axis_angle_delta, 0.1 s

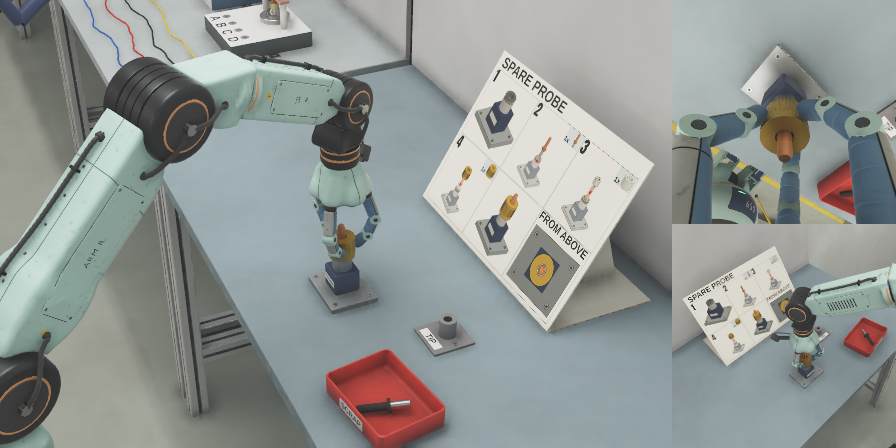R 448 340 97, 0 0 -100, 43 -90 0, 34, tips 0 -25 145, 24 8 146, -16 19 145. Camera 200 -1008 1066, 14 81 -56, 98 -19 -2

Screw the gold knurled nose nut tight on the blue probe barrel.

position: 0.0 0.0 0.1; rotation: -0.02 -0.03 -1.00 0.6; gripper: 2.0; thumb: 0.0 0.7 -0.3; index: -1.1 -0.3 -0.4; middle: 0.7 -0.8 -0.4
